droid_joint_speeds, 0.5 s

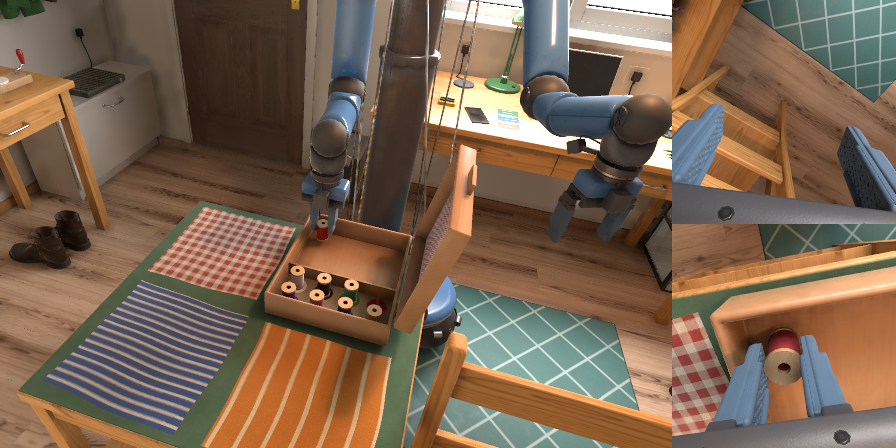R joints 15 -5 107 0 -101 8, 391 -301 839, 0 0 -100, 39 92 0, 29. L joints -8 36 78 0 -113 8, 622 141 995, 0 0 -100, 0 100 0, 94. Torso joints 730. Base. Camera 1171 -422 1465, -77 15 -62, 13 99 8

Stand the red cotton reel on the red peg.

[-0.09, 0.14, 0.13, 0.00, -0.26, 0.09, 0.81, 0.00, 0.00, -0.01, 0.00, 0.00, 0.00, 0.00, 0.000, 0.000, 0.000, 0.000]
